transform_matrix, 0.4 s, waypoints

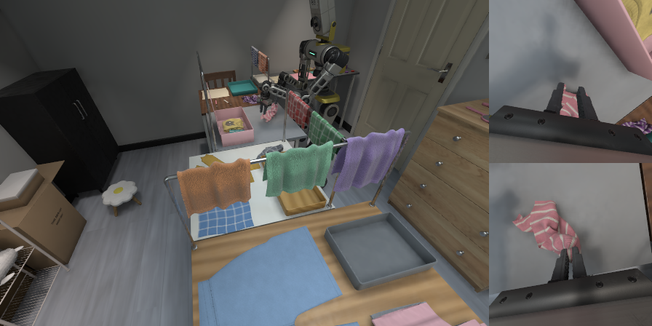R 333 -104 877, 29 0 -96, -1 -100 0, 8. L 486 51 884, 8 -16 -98, 47 -86 18, 26. Base. Camera 885 1452 1583, -12 -76 -64, -98 21 -6
right matrix: 0.957 -0.010 0.291 0.333 -0.010 -1.000 -0.001 -0.104 0.291 -0.002 -0.957 0.877; gripper: 0.008
left matrix: 0.877 0.474 0.076 0.486 0.480 -0.863 -0.158 0.051 -0.009 0.175 -0.984 0.884; gripper: 0.026
base: 0.000 0.000 0.000

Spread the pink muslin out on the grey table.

right matrix: 0.957 -0.010 0.291 0.333 -0.010 -1.000 -0.001 -0.103 0.291 -0.002 -0.957 0.877; gripper: 0.006
left matrix: 0.709 0.706 0.013 0.484 0.695 -0.695 -0.183 0.022 -0.120 0.139 -0.983 0.870
